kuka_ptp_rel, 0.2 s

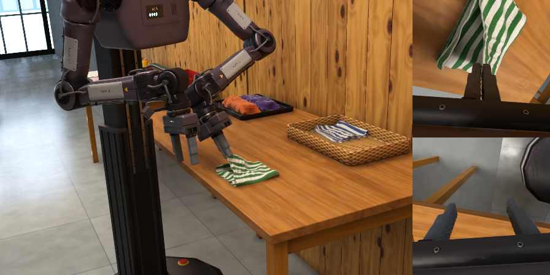R joints -18 7 -10 120 -6 -92 -59, 383 -185 137, 17 -4 -98, -96 23 -17, 70. L joints 35 31 -106 109 26 -81 -5, 331 39 72, 52 6 -85, 84 11 53, 2. Torso joints 880. Base. Camera 1283 -1042 588, -66 69 -30, 73 68 -6

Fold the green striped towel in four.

L: PTP_REL {A1 6.37, A2 -4.58, A3 -10.94, A4 -2.02, A5 5.05, A6 -2.62, A7 5.87}
L: GRIP(2.9)
